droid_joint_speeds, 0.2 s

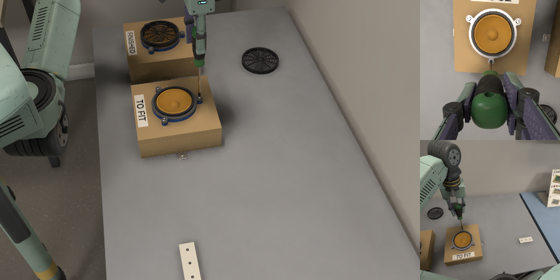R joints -51 113 56 104 56 114 136, 601 -56 262, 0 0 -100, 41 91 0, 31. Torso joints 617. Base. Camera 123 -688 873, 40 50 -77, 78 -63 0

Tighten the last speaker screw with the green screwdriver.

[-0.28, 0.41, 0.28, -0.01, -0.26, -0.41, -1.69, 0.85, 0.007, 0.000, 0.000, 0.00]
